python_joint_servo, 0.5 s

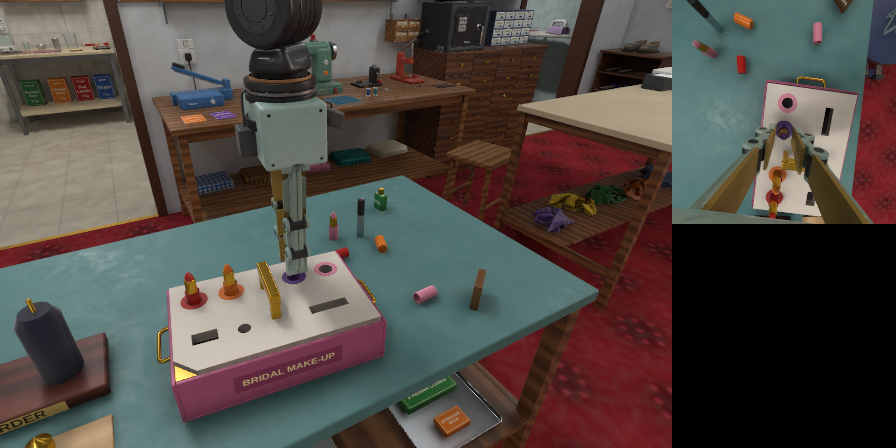R joints -39 54 87 0 39 -44, 712 558 127, 0 0 -100, -99 11 0, 30. Torso joints 235. Camera 228 739 478, 76 -41 -50, -47 -88 0
arm.servo_j([-0.686, 0.948, 1.521, 0.001, 0.673, -0.776])
arm.gripper.move(0.030)
torso.move(0.235)

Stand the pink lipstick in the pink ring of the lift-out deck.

arm.servo_j([-0.643, 0.905, 1.492, 0.000, 0.750, -0.794])
